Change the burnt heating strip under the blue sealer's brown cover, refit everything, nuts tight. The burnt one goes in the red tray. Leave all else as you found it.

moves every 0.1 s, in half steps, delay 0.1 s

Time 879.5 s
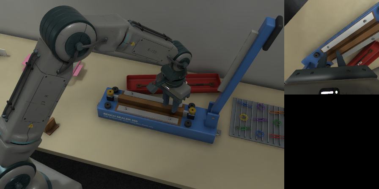C548 R530712421500600500425500566030e464605384

R561500464498392499500
R552502469498404499500
R540500476500426500500
R525500485500454500500
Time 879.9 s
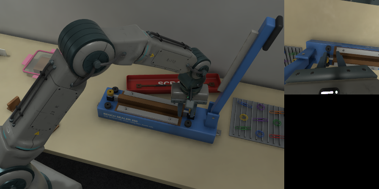C548 R542712414500600500400500500030e474609377

R511500494500480500500
hold
hold
hold
R498508499500500500504
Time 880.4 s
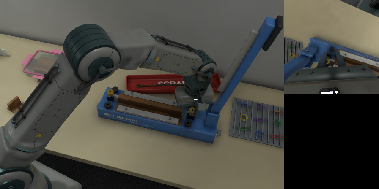C548 R544712413500600500401500485030e477610374

R497520501
R499532502
R499538502
R500536500
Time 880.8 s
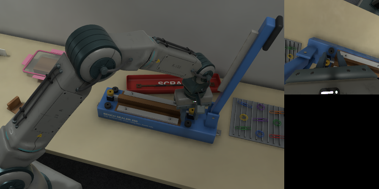C548 R544715413500600500401500485034e478611375

R500530500
R500522500
R500514500
hold
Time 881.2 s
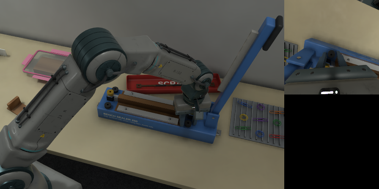C548 R544723413499600500401500485034e480614376

hold
R500500500
hold
R500500500500500500466
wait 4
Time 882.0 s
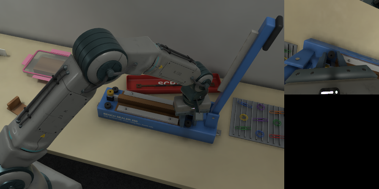C548 R544724413500600500401500485024e480614376

hold
R500496500
R500484500
R500466500
R498446499500496500500
